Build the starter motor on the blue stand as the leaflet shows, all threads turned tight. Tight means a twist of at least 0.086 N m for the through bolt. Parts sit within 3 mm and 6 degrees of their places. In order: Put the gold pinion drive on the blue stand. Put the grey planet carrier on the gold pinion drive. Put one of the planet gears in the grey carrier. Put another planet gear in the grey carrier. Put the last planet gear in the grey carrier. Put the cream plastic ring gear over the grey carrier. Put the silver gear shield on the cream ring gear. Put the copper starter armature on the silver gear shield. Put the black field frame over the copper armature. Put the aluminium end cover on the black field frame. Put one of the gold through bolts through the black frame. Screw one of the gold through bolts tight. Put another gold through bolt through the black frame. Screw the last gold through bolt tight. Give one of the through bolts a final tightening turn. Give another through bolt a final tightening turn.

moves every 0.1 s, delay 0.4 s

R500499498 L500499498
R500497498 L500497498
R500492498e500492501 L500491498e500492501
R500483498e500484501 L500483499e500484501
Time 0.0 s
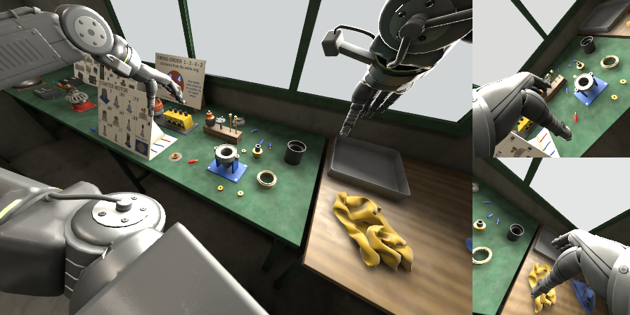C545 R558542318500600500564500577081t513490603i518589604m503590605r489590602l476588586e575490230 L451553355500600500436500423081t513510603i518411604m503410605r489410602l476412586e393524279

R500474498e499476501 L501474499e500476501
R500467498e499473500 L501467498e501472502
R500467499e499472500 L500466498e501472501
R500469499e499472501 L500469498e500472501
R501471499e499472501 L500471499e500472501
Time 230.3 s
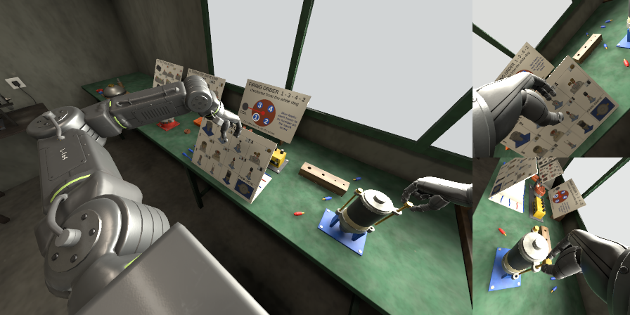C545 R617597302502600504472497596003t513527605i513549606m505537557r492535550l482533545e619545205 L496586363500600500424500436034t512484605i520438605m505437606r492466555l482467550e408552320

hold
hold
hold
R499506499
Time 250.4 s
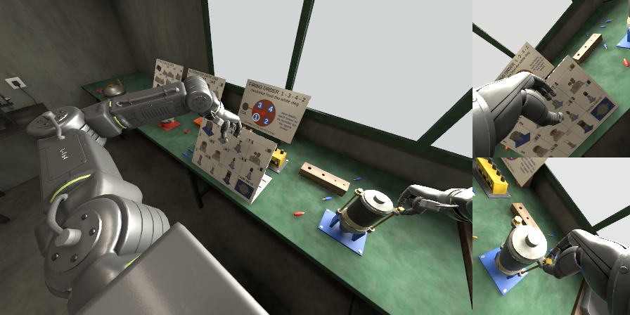C545 R617604302499600498543502590001t512530604i513551605m505537559r492534553l482533548e619542209 L496586363500600500424500436034t512484605i520438605m505437606r492466555l482467550e408552320

R500498498499562498500m500500498r500500498e457470559
R500497498499540498500
hold
R499498498m500501498r499501499l500501499
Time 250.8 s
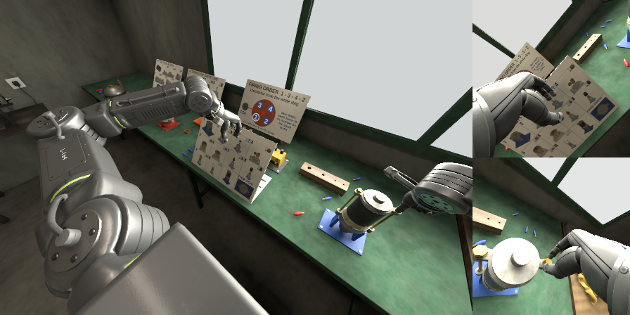C545 R617604303498600500595501531001t512530604i513550605m505537556r492534550l483533545e613534225 L496586363500600500424500436034t512484605i520438605m505437606r492466555l482467550e408552321

hold
hold
hold
hold
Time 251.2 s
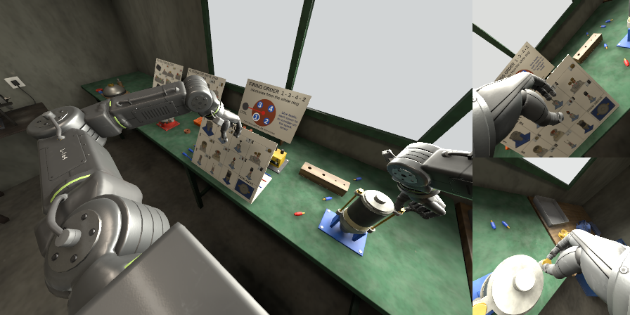C545 R617603302500600500597500478002t512529604i513550605m505537554r492534548l483533544e603526239 L496586363500600500424500436034t512484605i520438605m505437606r492466555l482467550e409552320

R499499498500496501500t501506498i501493498e499496499
R500499498500489501500t500499500i500499500e500493496
R500499498500470500500i500501500
R500499498500451500500t500498500i500501500
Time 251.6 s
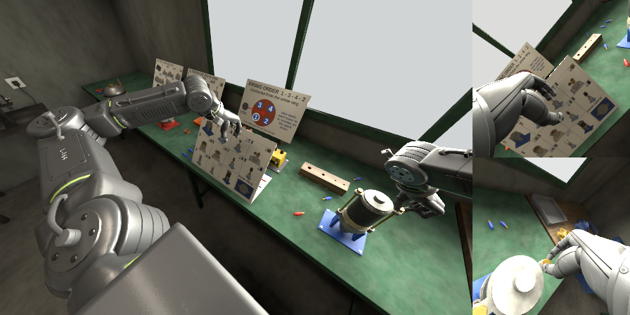C545 R617603302500600500597499476002t512529604i513550605m505538552r491535548l482534543e602526240 L496586363500600500424500436034t512484605i520438605m505437606r492466555l482467550e408552320

R499500498500436501500t500498500i500502499e534513447
R499500498500429501500t500497500i500502500e541531436
R501499498501427501500i500502499
R502499498502427500500e528533441
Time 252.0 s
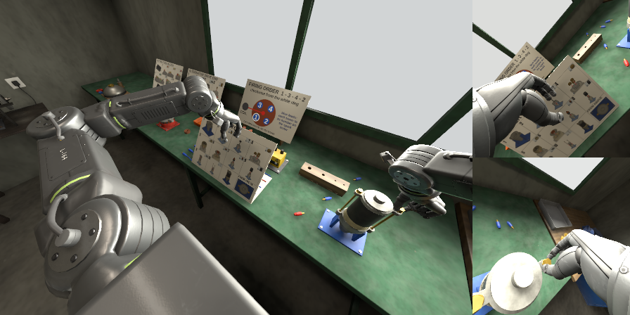C545 R617604302500600500600500494005t512528604i513552606m505538552r491535548l482534543e602524238 L496586363500600500424500436034t512484605i520438605m505437606r492466555l482467550e408552320

R501499498502429500500t500499500m500500502r500500502l500500501
R500499498501432500500i500501500m500500503r500500503l500499503e512523467
R501498499502435500500m500499507l500499502
R502498500502437501500m500499504r500499505l500499504e508538490
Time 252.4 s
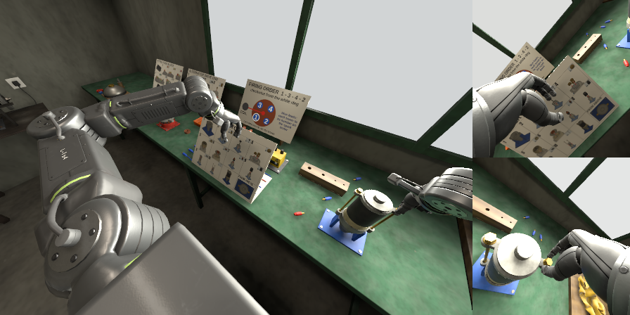C545 R617604303499600498576502565009t512525604i513554605m505538552r491535548l482534543e613530221 L496586363500600500423500436034t512484605i520438605m505437606r492466555l482467550e408552320

R502498500503445501500m500498504
R501499499502462502500t500499500m500499503r500500504
Rm500499503r500500502l500500502
R499499498501493501500m500500502
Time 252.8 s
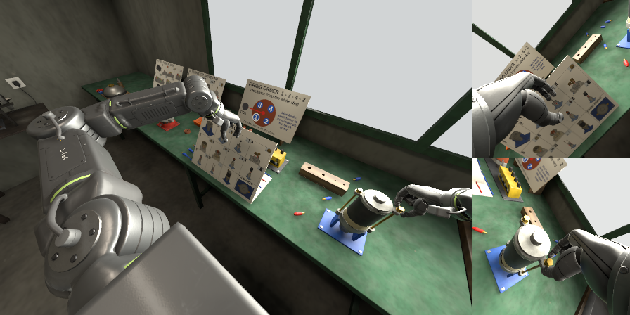C545 R617604302501600497510503599009t512524604i513556605m505537557r491534551l482533545e618537209 L496586363500600500424500436034t512484605i520438605m505437606r492466555l482467550e408552321

R499499499
Rm500501501l501500501
Ri499500501
Rm500501501
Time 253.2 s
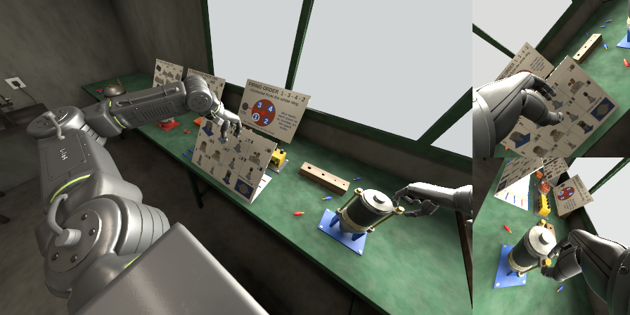C545 R617603303500600499469501595009t512524604i513555605m505536560r491534555l482533549e619546208 L496586363500600500424500436034t512484605i520438605m505437606r492466555l482467550e408552320

hold
hold
R499500499
hold
hold
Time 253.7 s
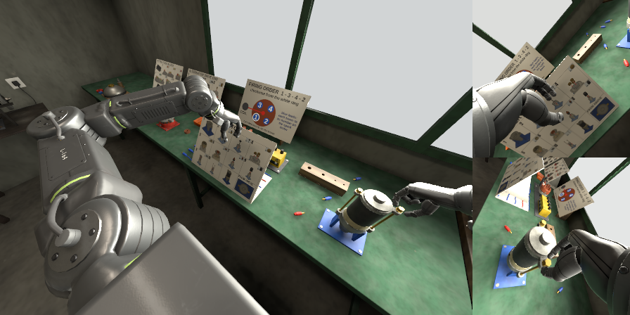C545 R617603303500600500469500595010t512523604i512555606m505536562r492534555l482533550e619547208 L496586363500600500424500436034t512484605i520438605m505437606r492466555l482467550e408552320

Rt501504500i501494500
R499500499500501500500i501493500
R500500499500502500500t500504500
R500499499500504500500t500504500i500498499
R500499498500507500500t500503499i501494498
R500499498500512500500t501508498i502490497m500500499r500500499l500501499
R500500498500527500500t502512496i503485495m500500497r500500497l500500498
R500500498500543500500i502485494
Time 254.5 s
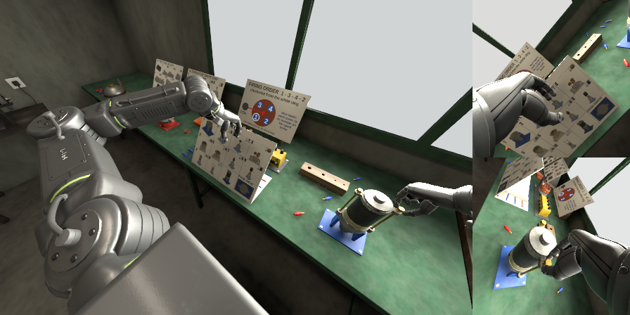C545 R617604303500600500470500595004t513526604i513550606m505537562r492534555l482533550e619547208 L496586363500600500424500436034t512484605i520438605m505437606r492466555l482467550e408552320

R499500498500557500500t502513496i502484494m500500497l501500498e497481503
R499499498501566499500t502512496m500500497r500500498l501501498
R500499499501571499500r500500498
R500499499502573498500m500500497r500500498l500500498e491490537
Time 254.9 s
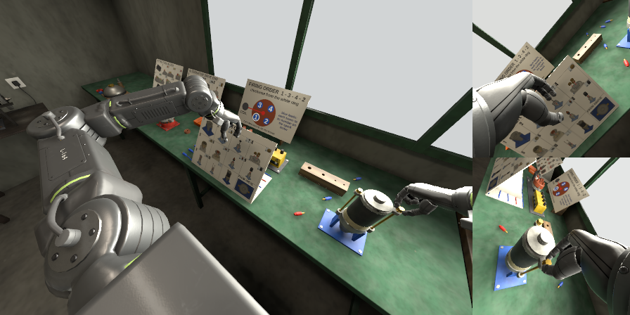C545 R617604303500600499482501598003t512528604i514549606m505537561r492534554l482533549e619545207 L496586363500600500424500436034t512484605i520438605m505437606r492466555l482467550e408552320

R499499499501573499500e484483551
R499499499501573499500t504511497m500500498r500500498l500500498e473470562
R499499499499573499500m500500498r500501498e461461569
R499499498499572498500e451461572
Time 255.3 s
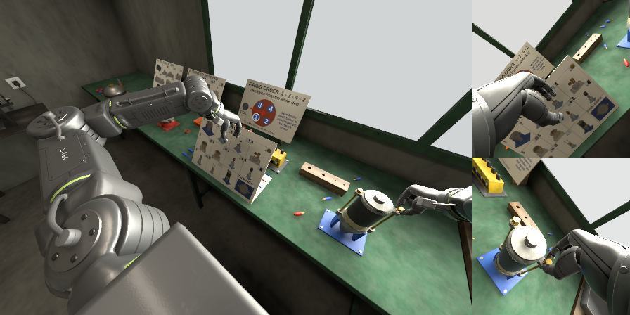C545 R617604302499600498547502588001t511529604i515550606m505537557r492534551l483534547e618540210 L496586363500600500424500436034t512484605i520438605m505437606r492466555l482467550e408552320

R499498498499557498500e457472557
R499498499499535498500t504512496m500501499r500501499l500501499
hold
R499499498
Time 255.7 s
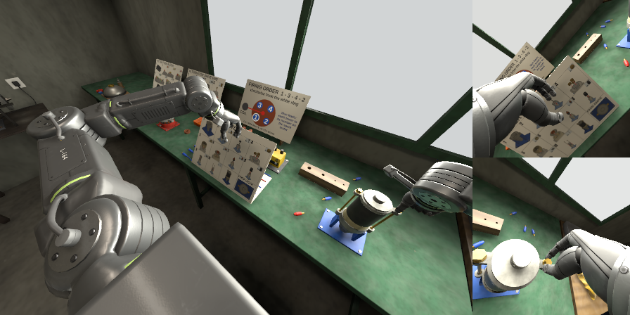C545 R617604303498600501596502527002t512529604i515549606m505537555r492534549l482533545e612532227 L496586363500600500424500436034t512484605i520438605m505437606r492466555l482467550e408552320

hold
Rt505512496r500501499l500501499
R498499499500499500500t503508497i500489496
R499499499500496500500t500502499i500497499r499500500l500499500
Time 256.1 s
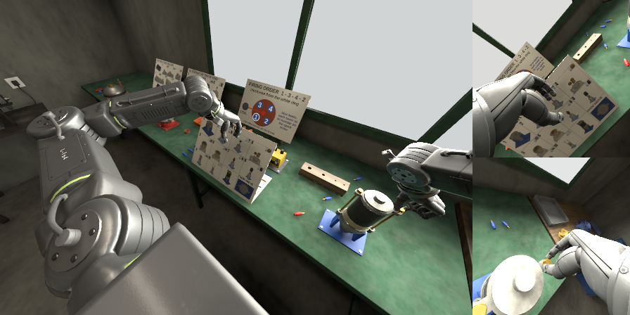C545 R617604302500600500597500477002t512528604i515549606m505538553r492535548l482534544e602525240 L496586363500600500424500436034t512484605i520438605m505437606r492466555l482467550e408552320

R499499499500486500500t499499500i500501500r500499501l500499501
R500499499500467500500t499498500i501501500e510492479
R499500498500447501500t500497500i501501499e523499461
R499500498500434501500t500497500i500501499e537517444
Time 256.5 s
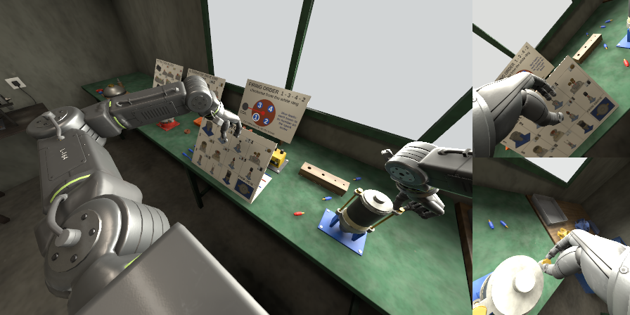C545 R617604303500600500597500477003t513528604i515549606m505538553r492536547l482535543e601525241 L496586363500600500424500436034t512484605i520438605m505437606r492466555l482467550e408552320

R499500498500428501500t500496500i499505499m500499502r500500501l500500501e544537432
R501499497501426500500t500498500i498505499m500499505r500498502
R502499497501427500500i498503499m500498506r500499505l501499505
R501499497501430500500i498500500m500499506l501499504
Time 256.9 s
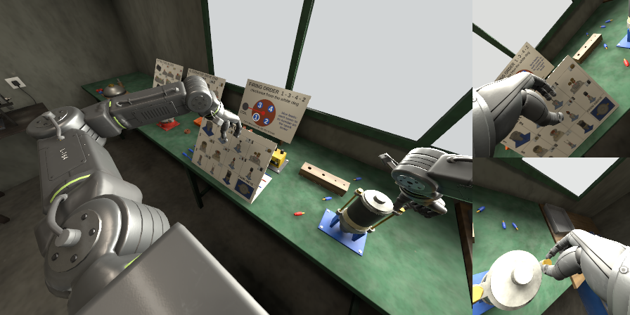C545 R617604303500600500600500505006t513526604i515552606m505538553r492535548l481534544e604523235 L496586363500600500424500436034t512484605i520438605m505437606r492466555l482467550e408552320

R500498498502434500500m500500504r500500503l500500503
R501498500502437501500m500500502r500500502l500500501e509527481
R502498501502439501500m500500502l500500501e509544492
R502498500502447501500m500501502r500500502l501499502
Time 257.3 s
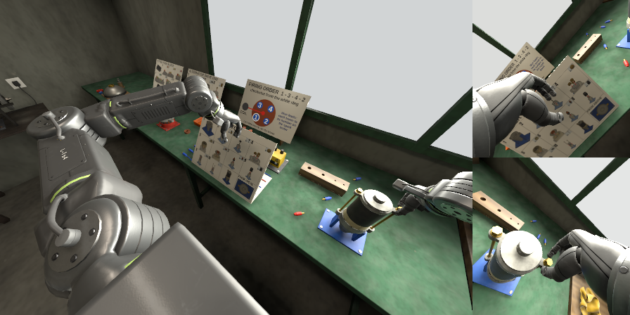C545 R616604303499600498565502576011t513523604i514557605m505537557r492533550l482534545e615533216 L496586363500600500423500436034t512484605i520438605m505437606r492466555l482467550e408552321

R501499499503465502500m500501501l500500501
R500499498502482502500l500500501
hold
hold
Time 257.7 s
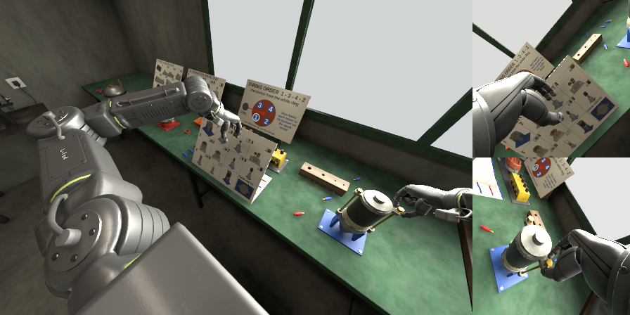C545 R617604303501600497499503600010t513523604i513556605m505536561r492533554l482533548e619540208 L496586363500600500424500436034t512484605i520438605m505437606r492466555l482467550e408552320

R499500499
hold
Rt500501500i500498500
R500500499500501500500t500504500i500496500
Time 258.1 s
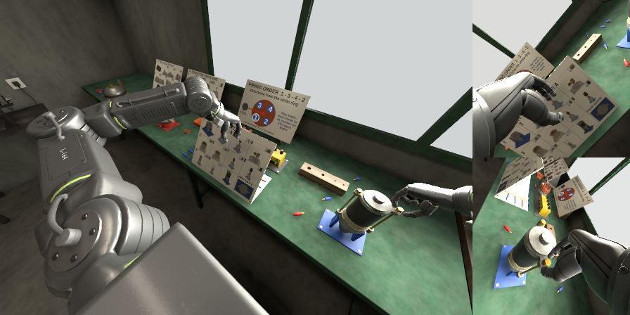C545 R617604303500600500469500595010t513523604i512555605m505537562r492533555l482533550e619548208 L496587363500600500424500436034t512484605i520438605m505437606r492466555l482467550e408552320

hold
R499499498500502500500i501495500
R499499498501504500500t500503500i501496500
R499499498500507500500t500501499i500498499
R500500498500511500500t501506498i501493497m500500499r500501499l500500499
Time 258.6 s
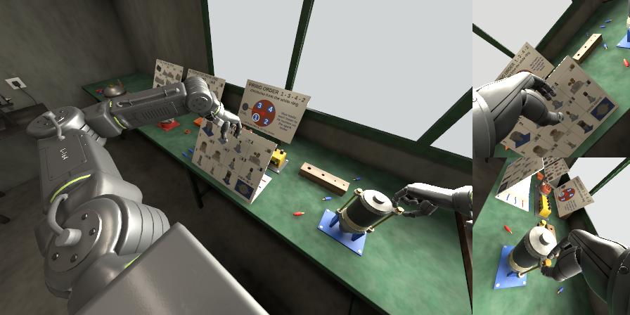C545 R617604303500600499469500595007t513525604i513552605m505537562r492533555l482533550e619548209 L496587363500600500424500436034t512484605i520438605m505437606r492466555l482467550e408552320

R500500499500525499500t502511496i502489495m500500497r500500497l501500498
R500500498500541499500t502512497i502488496
R499499498500555500500m500500497l501500498
R499499498501563500500t501510497m500500497r500500498l500500498e495479512
